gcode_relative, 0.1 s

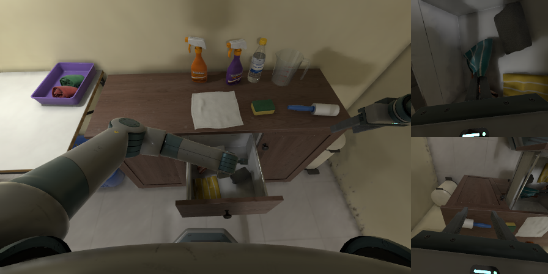R 496 -485 940, 36 7 -93, -1 100 7, 70. L 524 -53 635, 46 9 -88, -87 -17 -47, 5. Base. Head 0 56. Camera 125 -3 1444, 56 0 -83, 0 -100 0

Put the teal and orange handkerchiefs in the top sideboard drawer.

T2 G91 G1 X0.0 Y0.0 Z0.0 A0.0 B0.0 C0.0 S0.0
